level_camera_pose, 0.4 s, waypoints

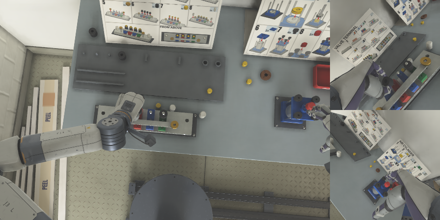R 467 845 72, 0 100 0, -22 0 98, 96, tips 15 -12 123, 21 106 124, 4 106 125, -13 107 122, -28 104 102. L -80 948 149, 0 100 0, -34 0 -94, 13, tips 15 -28 124, 16 -66 126, 6 -45 62, -10 -43 56, -22 -41 51. Camera 1078, 1 99 16, 100 -1 0
R617711268500600500478500598096t500500500i500500500m500500500r500500500l500500500 L480737287500600500466500406013t500500500i500500500m500500500r500500500l500500500

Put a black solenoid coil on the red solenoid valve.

L480738287500600500466500406000t501488497i502512497l501501501
